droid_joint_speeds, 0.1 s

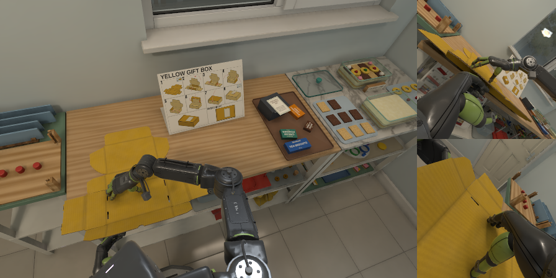R joints 67 18 -84 79 87 -49 -36, 487 54 23, 8 2 -100, 5 100 2, 96, tips 14 -15 122, 21 106 124, 4 104 125, -13 107 122, -28 104 102. L joints -34 31 -22 119 9 13 89, 299 76 50, 33 -94 -4, -94 -33 -4, 46, tips 15 -16 125, 20 -77 125, 4 -77 125, -12 -78 122, -28 -80 109. Torso joints 392. Base. Camera 41 -79 980, 53 -24 -82, -32 -95 7

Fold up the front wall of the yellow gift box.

[0.00, 0.00, 0.00, -0.01, 0.00, 0.00, 0.00, 0.00, 0.004, 0.009, 0.000, 0.000, 0.000, 0.000, 0.000, 0.000, 0.000, 0.000, 0.000, 0.000, 0.000, 0.000, 0.000, 0.34, -0.14, 0.21, 0.79, 0.33, -2.01, 0.23, 0.53, 0.000, 0.000, 0.000, 0.000, 0.000, 0.000, 0.000, 0.000, 0.000, 0.000, 0.000, 0.000, 0.000, 0.000, 0.000, 0.000, 0.000, 0.000, 0.00]
